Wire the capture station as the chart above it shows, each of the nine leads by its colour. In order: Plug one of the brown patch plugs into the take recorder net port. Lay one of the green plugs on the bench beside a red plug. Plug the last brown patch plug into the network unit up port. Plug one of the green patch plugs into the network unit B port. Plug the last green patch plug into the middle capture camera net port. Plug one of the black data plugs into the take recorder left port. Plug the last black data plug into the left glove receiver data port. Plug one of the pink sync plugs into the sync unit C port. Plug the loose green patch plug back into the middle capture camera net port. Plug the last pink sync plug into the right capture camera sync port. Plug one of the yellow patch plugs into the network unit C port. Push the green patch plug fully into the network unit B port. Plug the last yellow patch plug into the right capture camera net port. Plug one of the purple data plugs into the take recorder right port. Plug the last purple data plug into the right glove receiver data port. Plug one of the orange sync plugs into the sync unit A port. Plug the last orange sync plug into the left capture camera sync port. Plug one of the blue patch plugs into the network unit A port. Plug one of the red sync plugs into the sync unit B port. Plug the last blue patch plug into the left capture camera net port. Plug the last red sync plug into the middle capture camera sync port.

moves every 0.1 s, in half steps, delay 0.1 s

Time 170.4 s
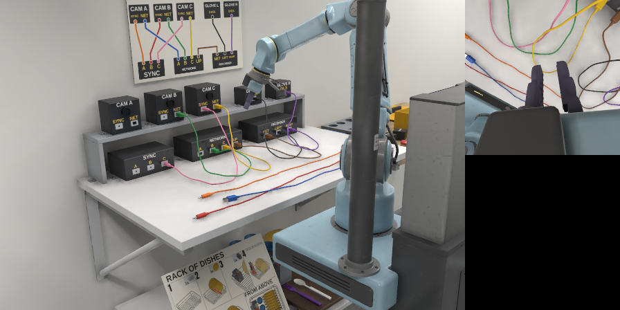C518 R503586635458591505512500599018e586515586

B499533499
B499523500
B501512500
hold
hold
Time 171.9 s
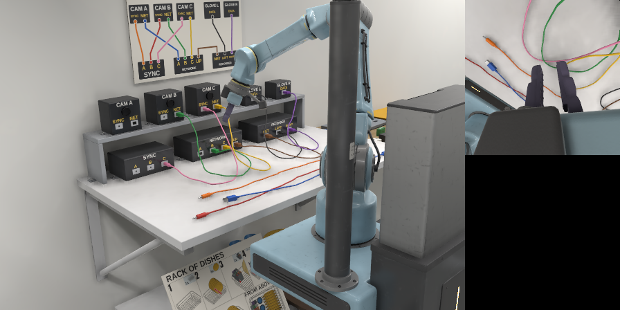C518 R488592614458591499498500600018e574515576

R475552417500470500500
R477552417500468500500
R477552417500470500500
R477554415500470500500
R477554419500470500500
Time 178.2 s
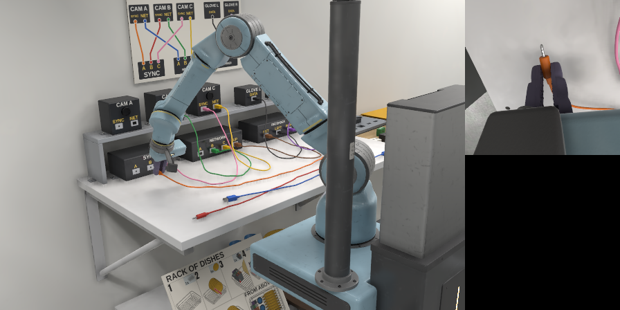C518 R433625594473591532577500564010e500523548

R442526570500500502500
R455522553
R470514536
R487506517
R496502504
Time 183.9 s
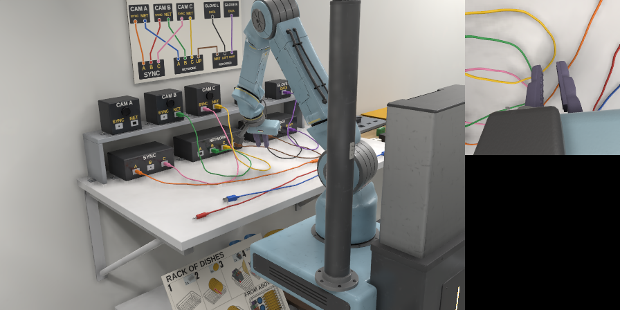C518 R520616629519591536588500452017e524511555

R604504538502532498500
R600506538502530498500
R602508538502530498500
R600512538502532500500
R584528531500530500500
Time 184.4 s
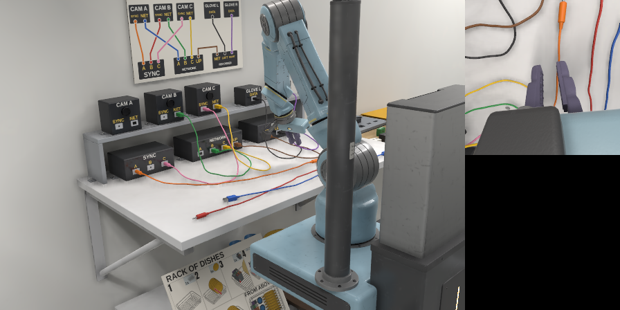C518 R548618639530591529570500428017e530514566

R566544524500526498500
R537548514500518498500
R514540503502510500500
R502522500
hold
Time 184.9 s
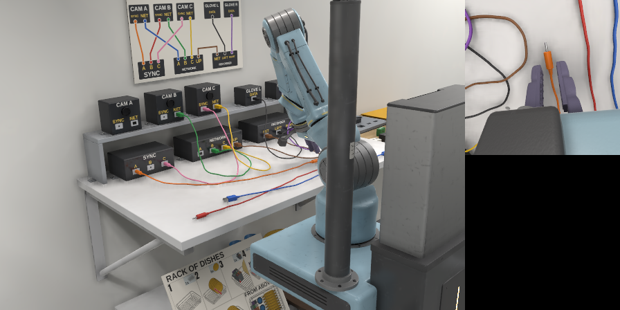C518 R563628644536591523553500415017e530522579

R498500500
hold
hold
hold
R500510502
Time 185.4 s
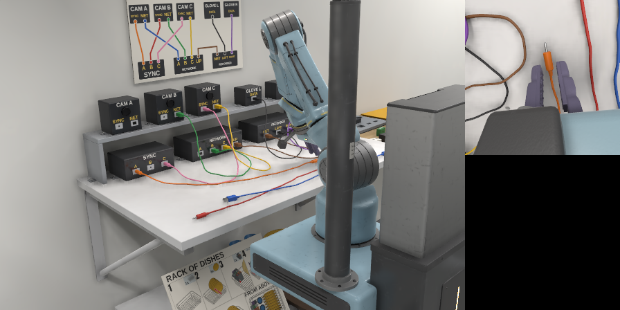C518 R563629644536591523553500415017e530523579

R500522502
R500528502
R502526500
R500520500
R500516500
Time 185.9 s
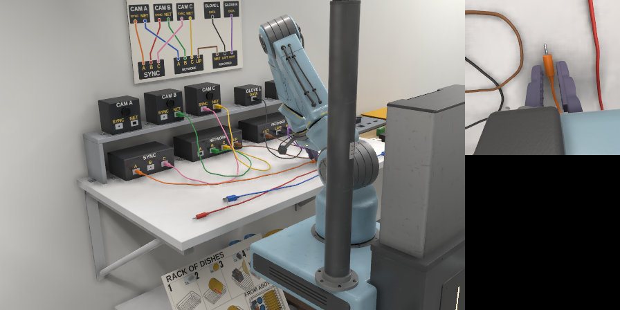C518 R563635644536591523553500415017e529526582

hold
hold
R500500500500500500482
R500500500
hold
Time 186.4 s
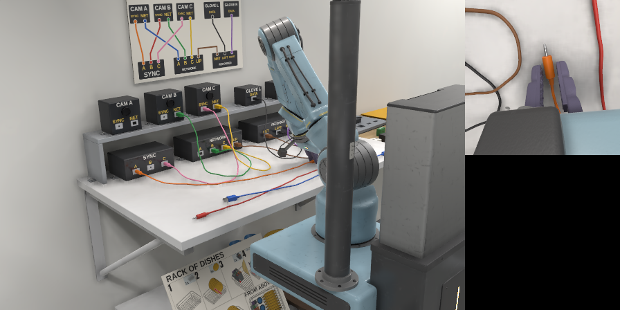C518 R563637645536591523553500415015e528527583

hold
hold
hold
R500498500
R492484496500496500500e507486488
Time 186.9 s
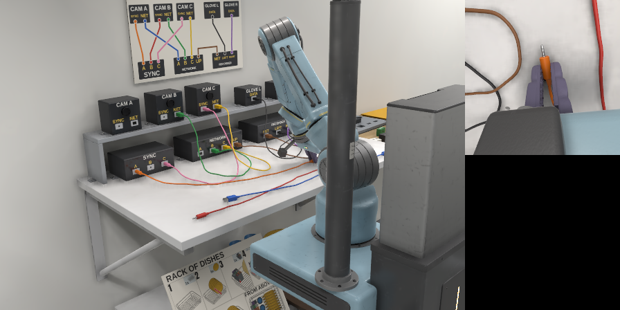C518 R563636645536591523553500415010e528527583

R479466491500490500500e508474471
R457452483500482500500
R434444476498472500500
R420442469500466500500
R414446465500464500500
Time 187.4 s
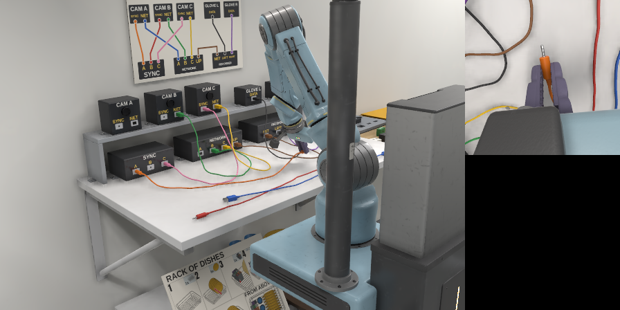C518 R552625640531591528567500426010e529520573

R404456464500464500500
R404468464500464500500
R400474462500464500500
R397476460500464500500
R397476458500464500500
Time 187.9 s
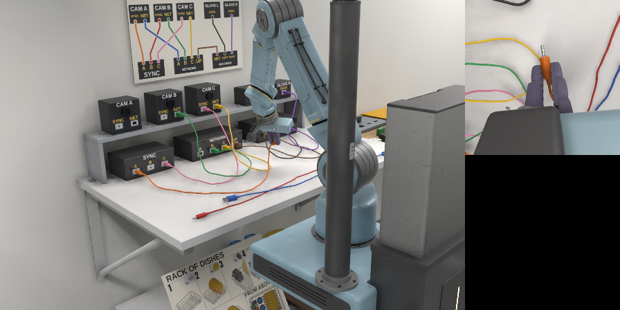C518 R525615630520591538588500453010e526511556

R399478460498464500500
R399478460498464500500
R399478460500464500500
R399476460500464502500
R397478458500466502500
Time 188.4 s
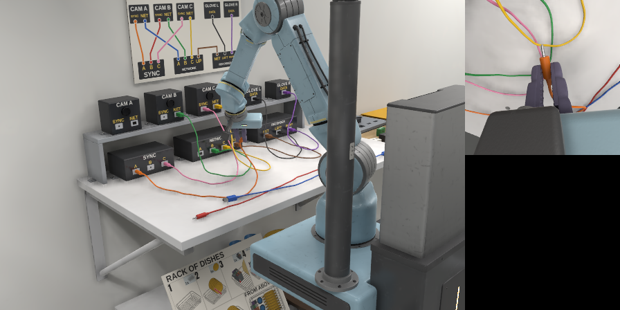C518 R497608619506591542599499486010e525508546

R397478460500466500500
R395478456500464500500
R399478458500464500500
R399478458500464500500
R399478458498464502500
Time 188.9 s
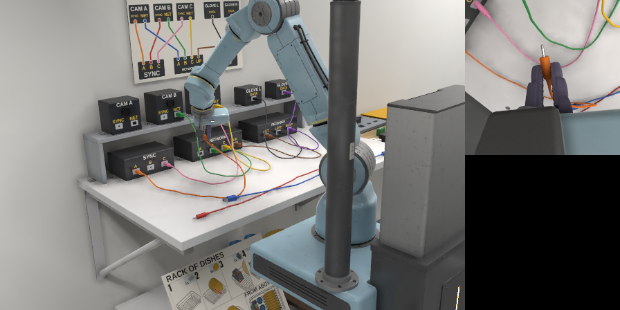C518 R471602609494591542599499516010e521508541

R397478458498464502500e483510509
R397476458500464500500
R396478462500464500500
R392480476500466502500
R392484496500470502500
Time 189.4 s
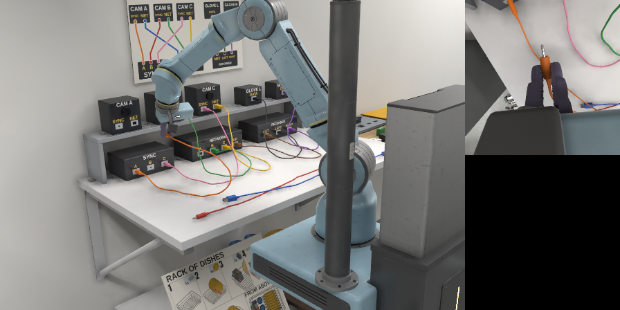C518 R440595597479591536586499551010e515512543

R397490524500478500500
R403494546500486500500
R417500561500492502500
R434502564
R453502553500500502500
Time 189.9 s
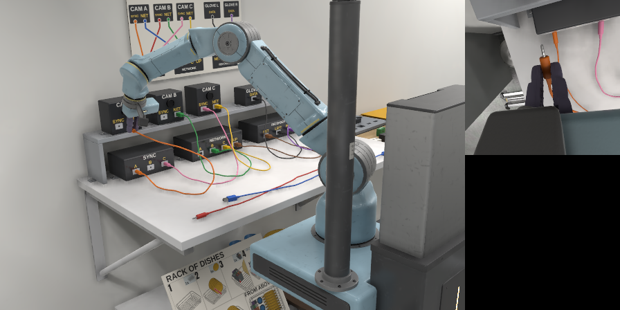C518 R414594607473591532577500564010e500526553

R468502538
R485500521
hold
hold
hold
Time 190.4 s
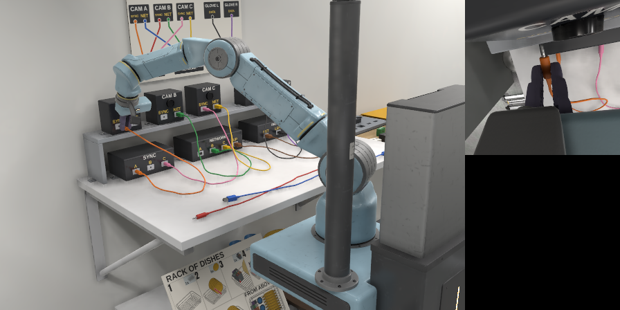C518 R409594615473591532577500564010e493536559

hold
R498500502496500496500
R496500502492500492500
R494502504494500494500
R494502504
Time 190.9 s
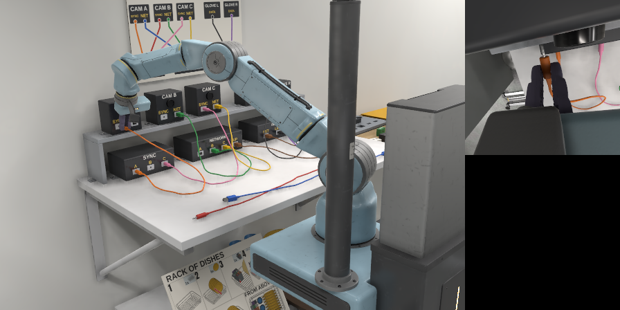C518 R408594615476593529577500564010e492538561

R494500506
R494500508
R494500508
R494500508
R492500508
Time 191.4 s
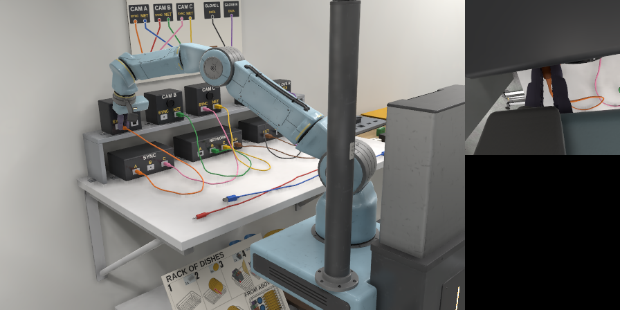C518 R406594617476593529577500564010e490542562

R492500508
R492500508
R492500508
R491500511
R489500513
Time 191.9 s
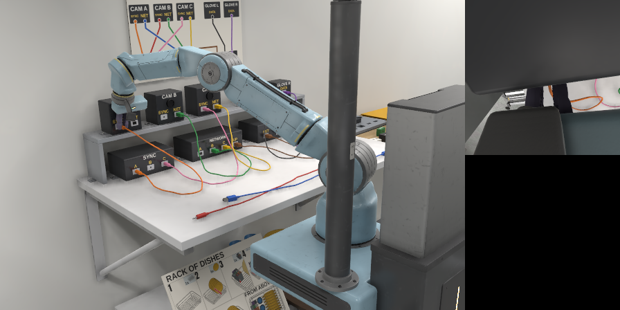C518 R405594618477593528577500564010e488545563

R487500515
R489500513
R491500511
hold
hold
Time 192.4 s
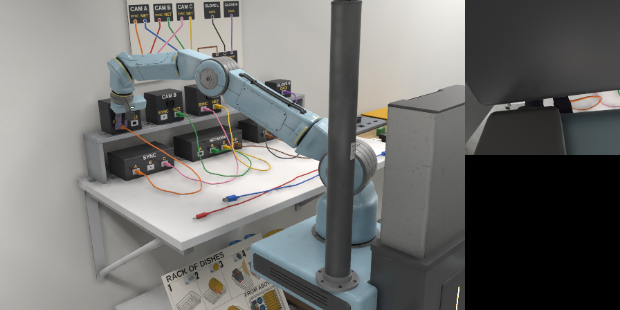C518 R405594619478593528577500563010e486549564

R494500506
R498500502502498504511
hold
hold
hold
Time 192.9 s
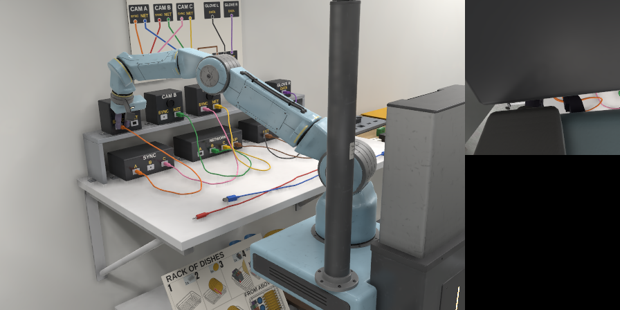C518 R404594619476593528577500564021e487547564

R502498500
R504482492
R509466483500496500500
R524462467502488500500
R541468451500482500500
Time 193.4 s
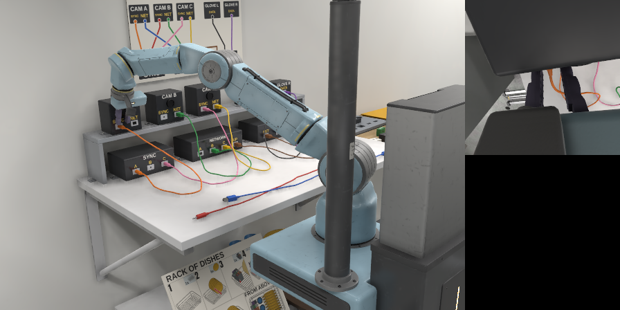C518 R406589617475593528575500566021e489544563

R555470445500476500500
R565480446500472500500
R575490447500468500500
R589502453500466502500
R596516462500464502500
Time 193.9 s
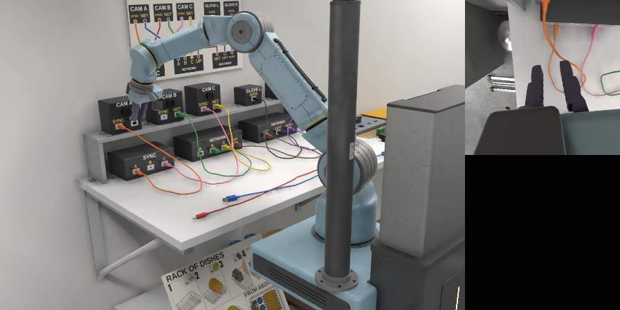C518 R423584602468592521556500583021e508521556

R600530470500466500500
R601538474500466500500
R599540474498466500500
R599542472498466500500
R596542468500466502500
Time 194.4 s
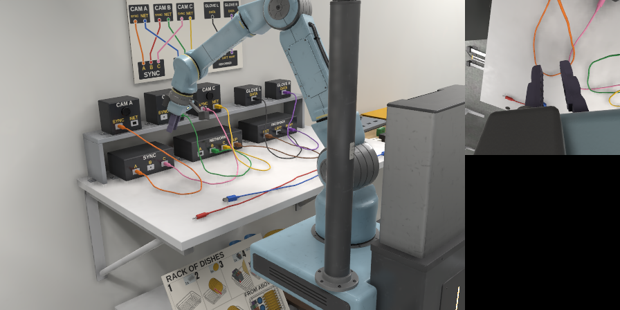C518 R450593594462592510526500597021e531508554

R592542462500466502500e569486510
R590544457498464500500
R587546453498464500500
R583550445498464502500
R579550439498464502500
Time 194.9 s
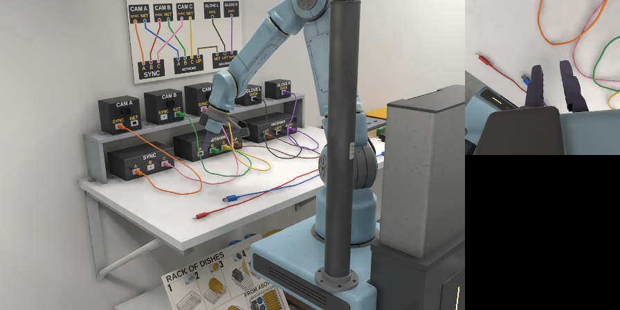C518 R475605581459591497493500600021e549505556

R572552438498464502500
R566558438500464502500
R551564451500468500500
R536568462498474500500
R519558481498484500500
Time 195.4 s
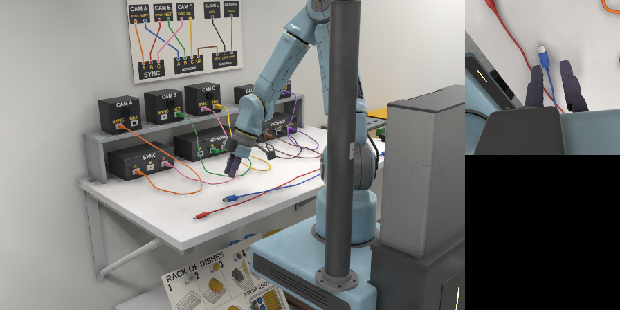C518 R492622566461591484462500592021e559508565

R508540494500492500500
R502518498
hold
R500500500
hold
R498504500
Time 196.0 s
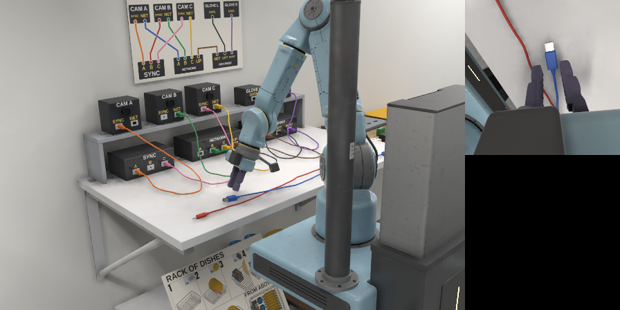C518 R494629564462591482456500590021e556513574

R498514502
R496524502
R498526500500502500500
R500524500
R500520500
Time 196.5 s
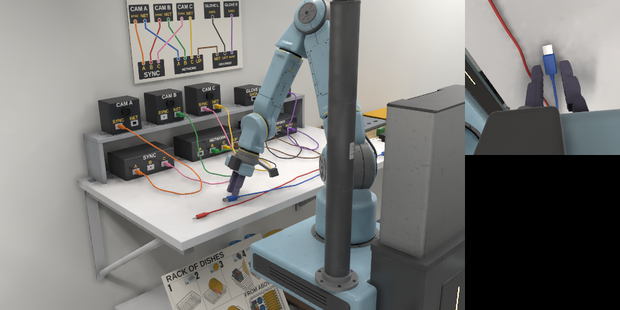C518 R493633564462591482457500590021e553516578

R500516500
R500508500
hold
R500500500500500500478
hold
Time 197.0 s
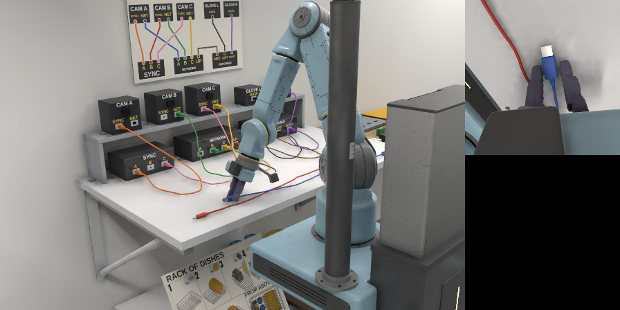C518 R493637564462591482457500590021e550518580

hold
hold
hold
R500488502500502500500
R498470504500508500500
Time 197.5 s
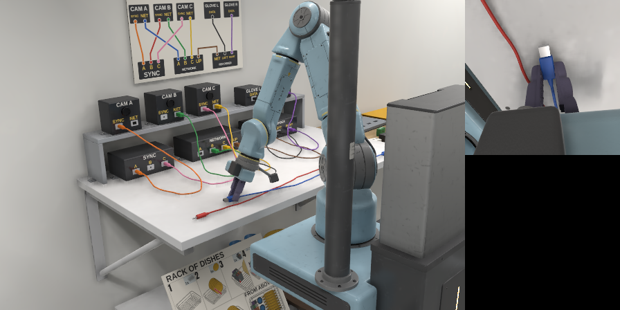C518 R493637564462591482457500590014e550518581

R499452510500518500500
R497438516500528500500
R497434524500534500500
R496438530500536500500
R493450545500538500500
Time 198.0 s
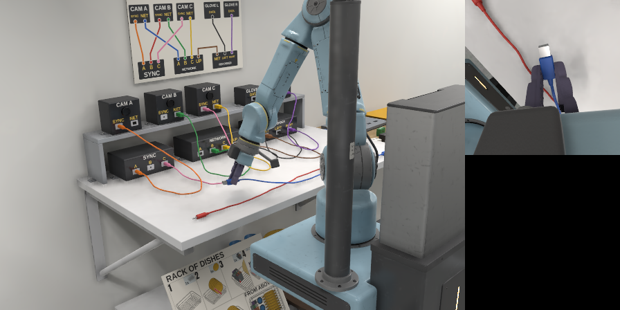C518 R493623568459591490476500597014e558509567

R491464557500538500500
R490476569500538500500
R492486575500538500500
R493492579500538500500
R491492581502538500500
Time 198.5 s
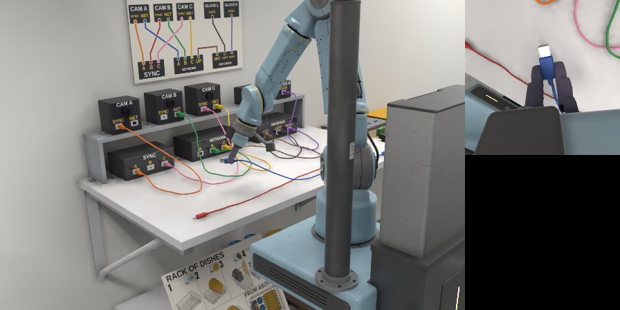C518 R491614584458591505512500599014e558504557

R491494581502538498500
R493496581502538498500
R493496583500540500500
R493498581500538500500
R491500581502538498500
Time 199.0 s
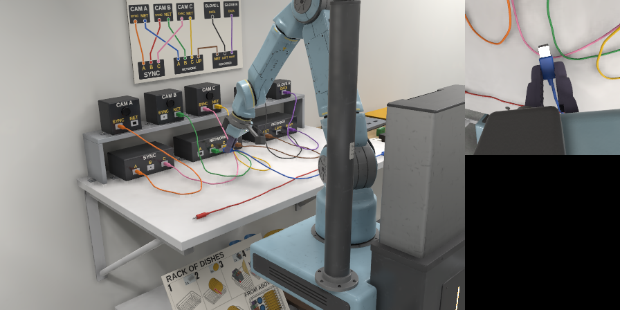C518 R489612607463591519547501588014e548506559

R489504583502538498500
R479516589502534500500
R468532596500528500500
R455546589500520500500
R447554581502512500500
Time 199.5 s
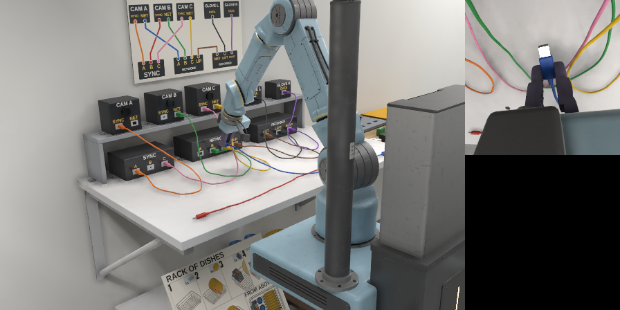C518 R485616631471591530573500568014e534513567

R444558571502506500500
R446556565
R457544551
R468530536
R483514519
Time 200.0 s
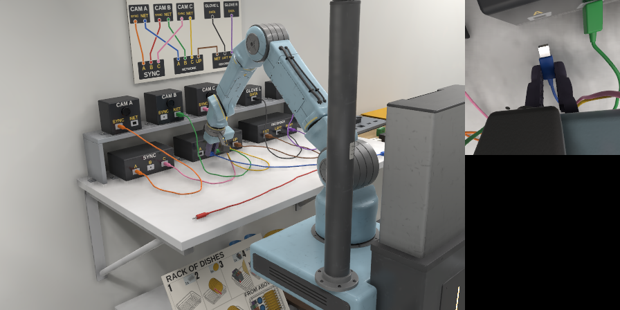C518 R472628649473591532577500564014e519530581

hold
hold
R500500500
R498502502
R496500504
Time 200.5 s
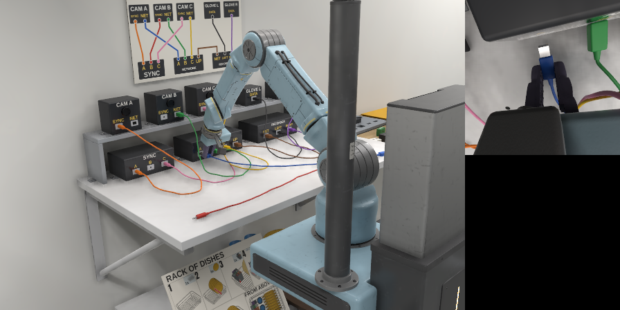C518 R469631652473591533577500564014e518533583

R496500504
R496500504
R494500506
R494500506
R494502508
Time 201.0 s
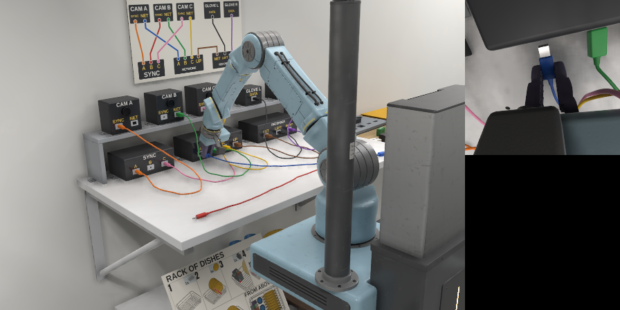C518 R468631654473591533577500564014e517534584

R494500508
R494500506
R492500506
R490500509
R491500511
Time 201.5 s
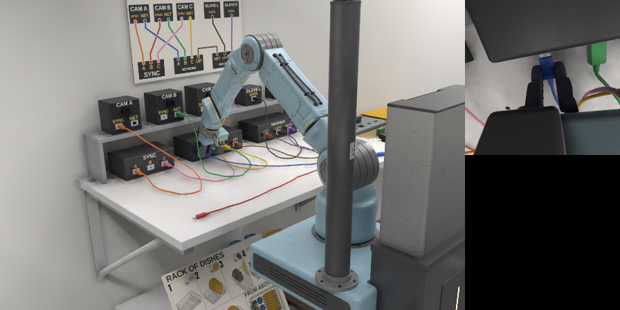C518 R467631655473591532577500564014e516536584

R490500509
R489500513
R487500513
R487500515
hold
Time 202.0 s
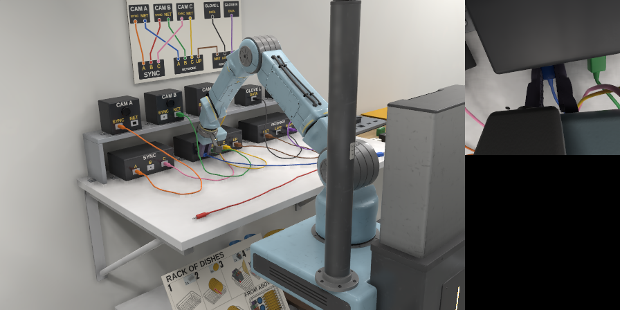C518 R465631657474591532577500564014e515538585

R489500511
hold
hold
R492500506
R496500502502498502510
R498500502502498502507
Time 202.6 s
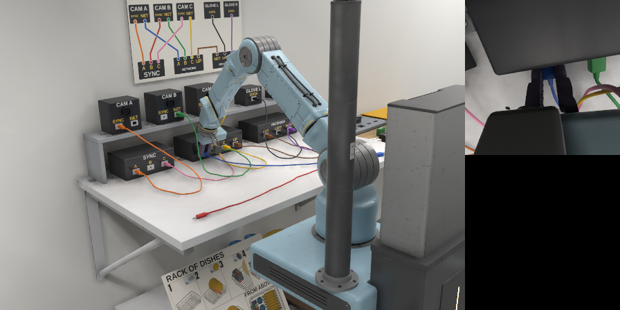C518 R465631657474591532577500564014e515538585

hold
hold
R500498500
R502482494
R505460488500496500500
R518438471500488500500
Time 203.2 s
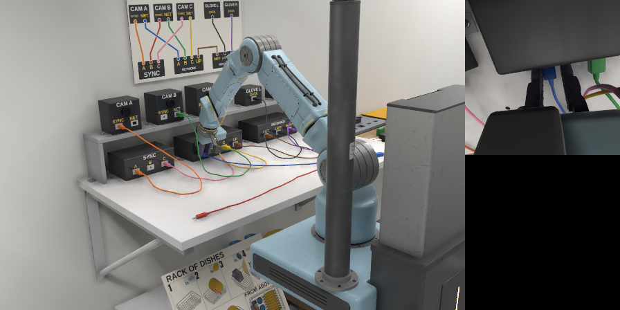C518 R465630657473591532577500564022e516536585

R532426458500480500500
R541416449500476500500
R543414447500474500496e566434456
R543414443498470500500
R540416437498470500500
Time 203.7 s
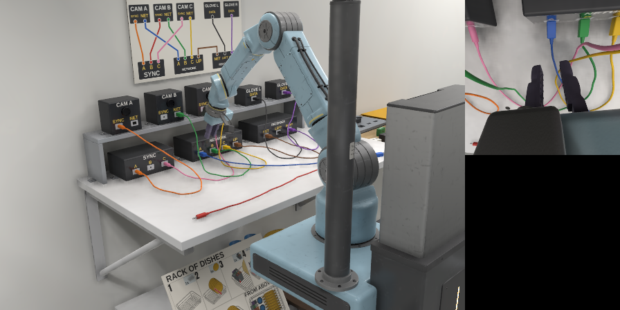C518 R472612647468590528566500575021e530520575

R534426428500468500500
R525438412498466500500
R516454401498464500500
R508468391498464500500
R497484388498464500500
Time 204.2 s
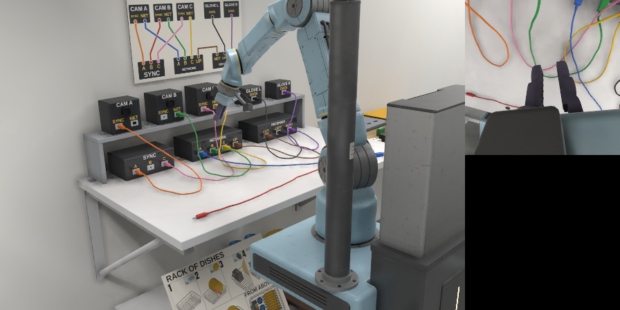C518 R482591624461591516538500593018e546506559

R491496388498466500500
R489502384500466500500
R487504385500466500500
R487504389498466500500
R489504386498466500500
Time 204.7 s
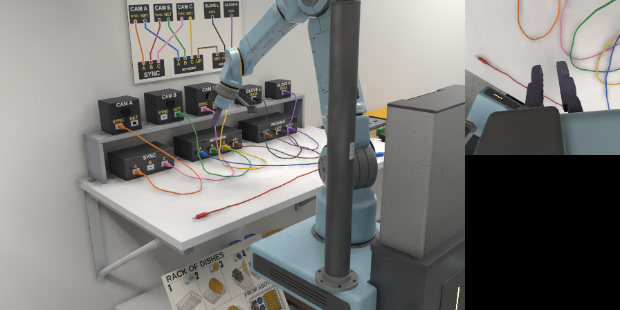C518 R479589592458591503506499600018e551500543

R489506384498466500500
R489512384500466500500
R490522392500466500500
R490534394498466500500
R490550402498466500500
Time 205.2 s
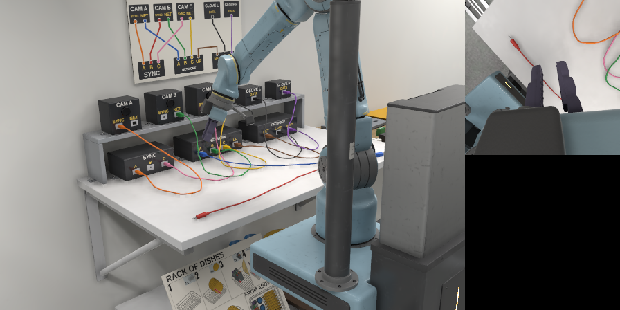C518 R476593561459591490474499597018e552498532

R493566412500466500500
R496582432500470500500
R497592450500474500500
R498596470498480500500
R499592484500486500500
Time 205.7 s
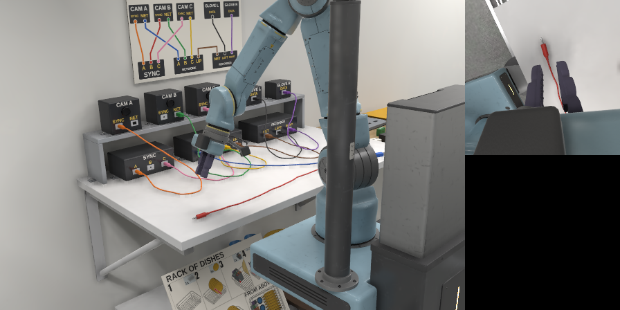C518 R473612540465591478447500585018e542502545

R502572496500490500500
R502548498500494500500
R500522500
R500506500
hold
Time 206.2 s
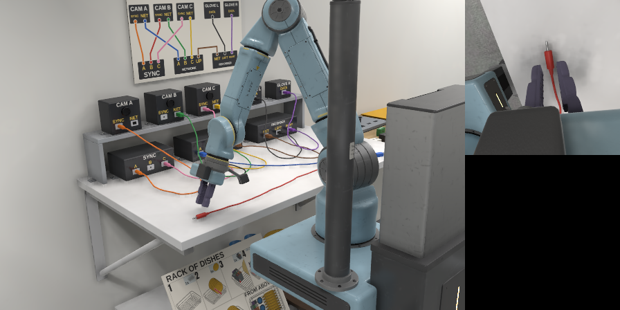C518 R473629538467591474440500580018e530512562

hold
R496512500
R496524498
R496526498
R498524498
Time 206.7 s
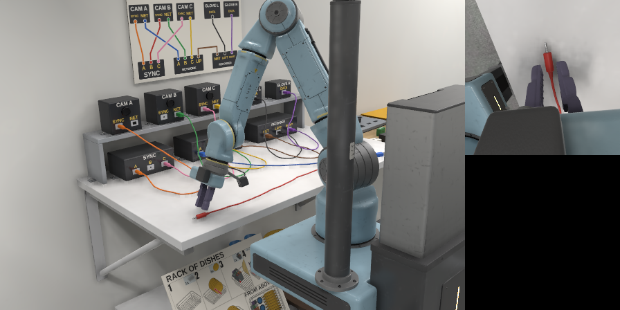C518 R473632538467591474440500580018e528514564

R500522500
R500518502
hold
R500502500
R500500500500500500482
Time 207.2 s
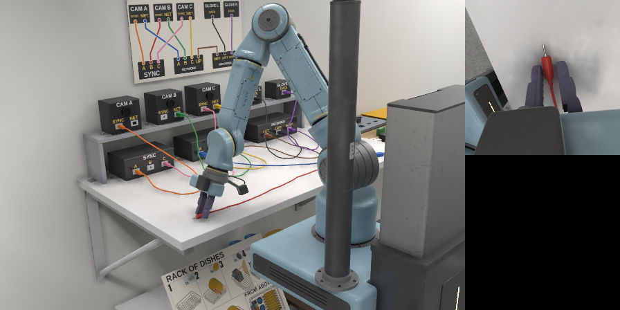C518 R473637538467591474440500580017e524519569

hold
hold
hold
hold
hold
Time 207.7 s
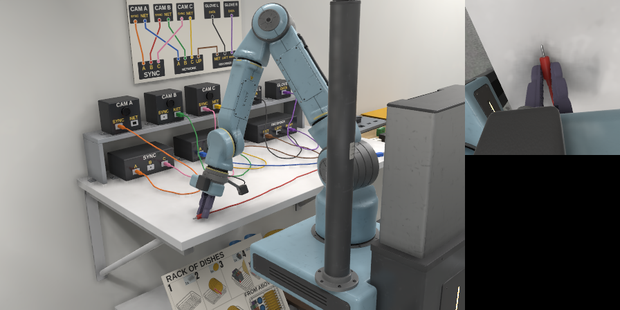C518 R473637538467591474440500580010e524519569

R500498500
R498486502500504500500
R498470504500510500500
R496458506500520500500
R493454512500528500500
